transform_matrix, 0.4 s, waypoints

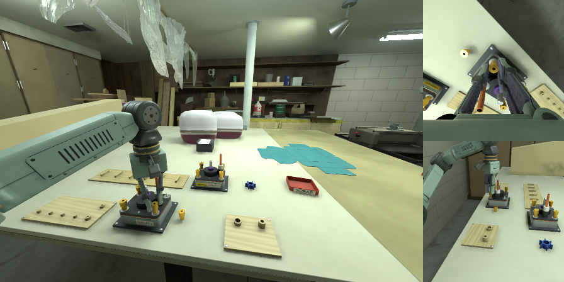R 627 -8 93, 0 0 -100, -18 98 0, 18. Base. Camera 242 -35 373, 89 -36 -28, -37 -93 0
matrix: -0.983 -0.183 0.001 0.627 -0.183 0.983 -0.002 -0.008 -0.001 -0.002 -1.000 0.093; gripper: 0.018
base: 0.000 0.000 0.000

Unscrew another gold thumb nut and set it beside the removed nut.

matrix: -0.469 -0.883 0.000 0.628 -0.883 0.469 0.001 -0.009 -0.001 0.000 -1.000 0.093; gripper: 0.012
